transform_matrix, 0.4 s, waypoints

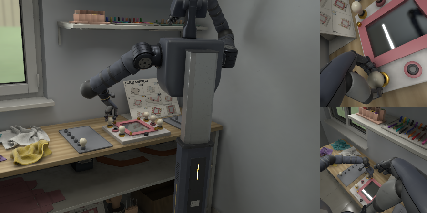R 288 -28 1459, -32 38 -87, 76 65 0, 96, tips 15 -12 123, 21 106 124, 4 106 125, -13 107 122, -28 104 102. L 497 315 836, -11 22 -97, -45 86 25, 31, tips 15 -23 124, 24 -70 125, 6 -69 125, -10 -40 59, -21 -40 53. Base. Camera -1414 618 1503, 91 -30 -28, -30 -95 5
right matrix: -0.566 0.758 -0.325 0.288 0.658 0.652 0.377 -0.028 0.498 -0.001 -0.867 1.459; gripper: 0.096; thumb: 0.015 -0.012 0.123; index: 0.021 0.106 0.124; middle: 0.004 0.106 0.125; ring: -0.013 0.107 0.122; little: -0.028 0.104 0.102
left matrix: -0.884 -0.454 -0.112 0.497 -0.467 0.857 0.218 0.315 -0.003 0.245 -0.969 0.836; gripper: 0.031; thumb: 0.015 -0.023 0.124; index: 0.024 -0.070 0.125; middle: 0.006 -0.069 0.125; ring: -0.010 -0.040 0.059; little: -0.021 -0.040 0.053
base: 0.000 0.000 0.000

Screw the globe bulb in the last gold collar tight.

right matrix: -0.563 0.761 -0.324 0.288 0.660 0.649 0.378 -0.029 0.498 -0.001 -0.867 1.459
left matrix: -0.915 0.390 0.100 0.496 0.403 0.889 0.220 0.314 -0.004 0.241 -0.970 0.835; gripper: 0.015; thumb: 0.015 -0.033 0.122; index: 0.023 -0.065 0.124; middle: 0.006 -0.067 0.124; ring: -0.011 -0.042 0.058; little: -0.021 -0.041 0.052
base: 0.000 0.000 -0.001
